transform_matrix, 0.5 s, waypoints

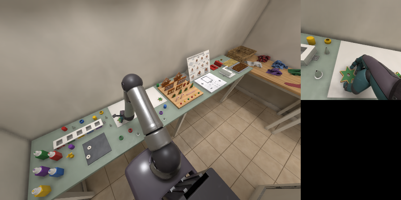R 587 64 24, 11 36 -93, 95 -30 -1, 31, tips 15 15 124, 15 79 125, 6 44 74, -10 40 66, -21 39 60. Base. Camera 9 111 889, 55 -36 -76, -55 -84 0
matrix: 0.282 0.954 0.108 0.587 0.884 -0.301 0.356 0.064 0.372 -0.005 -0.928 0.024; gripper: 0.031; thumb: 0.015 0.015 0.124; index: 0.015 0.079 0.125; middle: 0.006 0.044 0.074; ring: -0.010 0.040 0.066; little: -0.021 0.039 0.060
base: 0.000 0.000 0.000

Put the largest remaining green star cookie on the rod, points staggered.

matrix: 0.271 0.956 0.112 0.587 0.889 -0.293 0.352 0.066 0.370 0.004 -0.929 0.022; gripper: 0.023; thumb: 0.015 0.020 0.124; index: 0.015 0.074 0.125; middle: 0.006 0.043 0.074
